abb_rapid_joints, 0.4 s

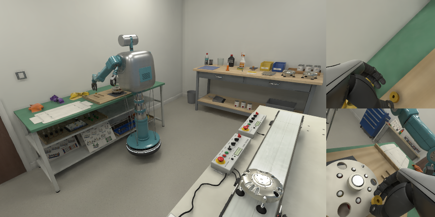R joints 77 10 -98 55 119 -54 -71, 495 7 114, 0 0 -100, -18 98 0, 18, tips 16 29 124, 24 62 125, 6 63 125. L joints 52 14 -40 48 23 -51 23, 651 211 70, 0 0 -100, -100 0 0, 39, tips 15 -20 125, 24 -73 126, 7 -74 125. Torso joints 410. Base. Camera -1534 1245 739, 62 -67 -41, -75 -66 -4
T_ROB_R: MoveAbsJ [76.7,10.3,-98.0,55.0,119.4,-53.7,-70.8], vmax, fine, tool0;
T_ROB_R: g_MoveTo 18.2;
T_ROB_R: Set_thumb [15.6,29.4,124.1];
T_ROB_R: Set_index [23.7,62.2,125.5];
T_ROB_R: Set_middle [6.3,63.1,124.9];
T_ROB_L: MoveAbsJ [51.8,13.6,-39.7,48.1,23.0,-50.8,23.4], vmax, fine, tool0;
T_ROB_L: g_MoveTo 38.5;
T_ROB_L: Set_thumb [15.3,-20.0,124.6];
T_ROB_L: Set_index [23.6,-73.4,125.6];
T_ROB_L: Set_middle [6.6,-73.7,125.0];
Set_torso [410.3];
Set_base [0.0,0.0,0.0];

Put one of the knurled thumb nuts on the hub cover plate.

T_ROB_R: MoveAbsJ [75.7,9.6,-97.7,53.3,119.2,-53.7,-71.8], vmax, fine, tool0;
T_ROB_R: g_MoveTo 3.5;
T_ROB_R: Set_thumb [16.5,38.6,121.8];
T_ROB_R: Set_index [23.0,57.4,123.8];
T_ROB_R: Set_middle [6.2,58.5,123.2];
T_ROB_L: MoveAbsJ [52.0,13.5,-39.7,47.7,23.1,-50.6,23.3], vmax, fine, tool0;
T_ROB_L: g_MoveTo 38.3;
T_ROB_L: Set_thumb [15.2,-20.2,124.6];
T_ROB_L: Set_index [23.7,-73.7,125.6];
T_ROB_L: Set_middle [6.6,-73.8,125.0];
